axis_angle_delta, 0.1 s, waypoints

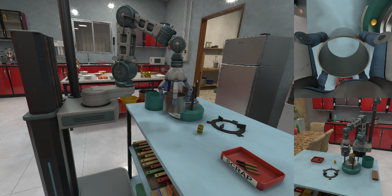R 445 -154 165, 0 0 -100, 87 -49 0, 108, tips 0 -62 158, 64 0 158, 0 65 158, -63 0 158. Base. Camera 72 -758 374, 33 90 -29, 94 -34 2

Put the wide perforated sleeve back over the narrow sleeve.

position: 0.7 1.3 3.0; rotation: 0.94 -0.17 0.30 0.4; gripper: 9.3; thumb: 0.0 1.1 0.0; index: -1.9 0.0 -0.1; middle: 0.0 -1.9 -0.1; ring: 1.8 0.0 -0.1
base: 0.0 0.0 0.0
